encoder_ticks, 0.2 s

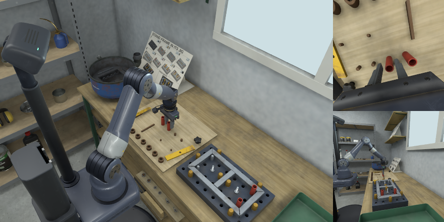R joints -18 49 79 0 51 18, 535 158 60, 0 0 -100, 0 100 0, 35. Torso joints 463. Base. Camera -157 -660 1169, 46 56 -68, 78 -63 1
1840,2610,2951,2048,2631,2253,35,463,0,0,2048

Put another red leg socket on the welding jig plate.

1840,2610,2950,2048,2632,2253,0,463,0,0,2048
